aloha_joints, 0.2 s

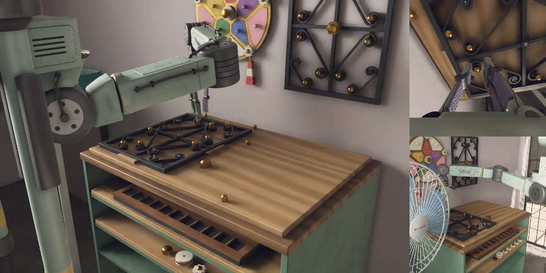R joints 25 98 -87 80 95 -93 -17, 805 163 93, 5 0 -100, -96 29 -5, 24. Torso joints 620. Base. Camera -136 -697 477, 70 62 -36, 66 -75 -2
[0.429, 1.702, -1.519, 1.402, 1.652, -1.617, -0.301, 0.20, 0.620, 0.000, 0.000, 0.000]

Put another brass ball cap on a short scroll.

[0.485, 1.715, -1.523, 1.414, 1.634, -1.587, -0.003, 0.20, 0.621, 0.000, 0.000, 0.000]
